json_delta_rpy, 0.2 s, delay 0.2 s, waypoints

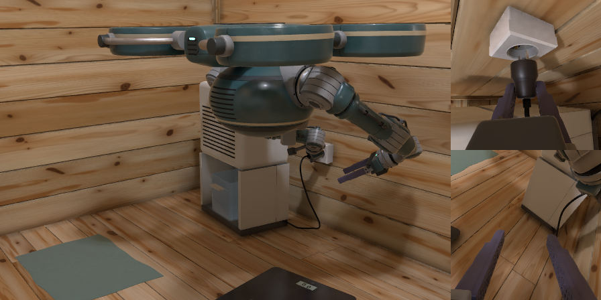R 345 -10 306, -28 81 -51, 88 43 20, 56. L 459 251 299, 59 65 -49, 0 -60 -80, 26. Camera -903 -1034 782, 58 78 -24, 80 -60 -1

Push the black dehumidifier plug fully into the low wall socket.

{"right": {"position": {"x": 0.5, "y": -0.1, "z": 0.1}, "rotation": {"roll": -0.1, "pitch": -0.1, "yaw": 0.3}}, "left": {"position": {"x": 16.6, "y": 0.8, "z": 0.4}, "rotation": {"roll": 0.3, "pitch": 0.2, "yaw": 0.4}, "grip": 0.00}}
